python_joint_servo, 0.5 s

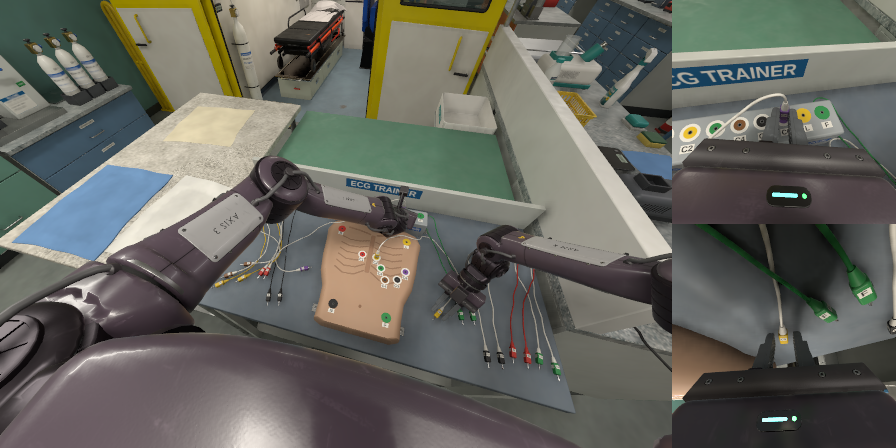R joints 79 36 -127 71 -58 38 -22, 391 -238 18, -48 32 -82, -55 -83 0, 26. L joints 79 -3 -127 56 -16 -33 -46, 692 -80 101, 80 -20 -57, -24 -97 0, 12. Torso joints 816. Base. Camera 126 15 719, 58 16 -80, 26 -97 0
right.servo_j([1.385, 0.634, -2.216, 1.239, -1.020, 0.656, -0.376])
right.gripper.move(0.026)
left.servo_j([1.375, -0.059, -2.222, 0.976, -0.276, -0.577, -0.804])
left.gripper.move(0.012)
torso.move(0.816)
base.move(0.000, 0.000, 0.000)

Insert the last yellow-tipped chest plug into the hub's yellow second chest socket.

right.servo_j([1.384, 0.625, -2.219, 1.224, -1.023, 0.667, -0.380])
right.gripper.move(0.000)
left.servo_j([1.324, -0.081, -2.219, 0.906, -0.255, -0.557, -0.838])
left.gripper.move(0.000)
torso.move(0.815)
